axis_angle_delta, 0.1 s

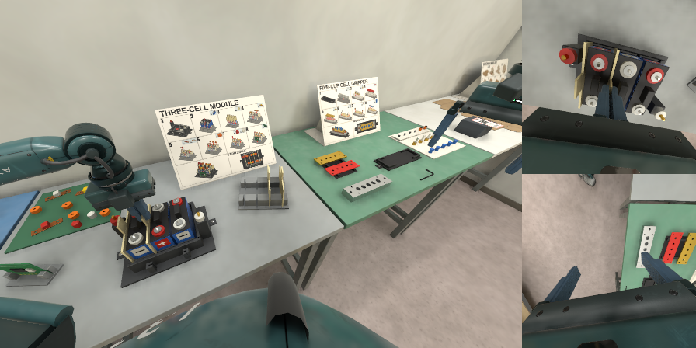R 451 -387 297, -1 -1 -100, 71 70 -1, 110. L 346 333 127, -1 0 -100, 50 -87 0, 3. Base. Camera 113 8 498, 75 8 -66, 10 -99 0

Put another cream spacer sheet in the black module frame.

right position: 0.0 0.0 0.0
left position: 0.0 0.0 -0.2; rotation: -0.62 -0.60 0.50 0.1; gripper: 1.4
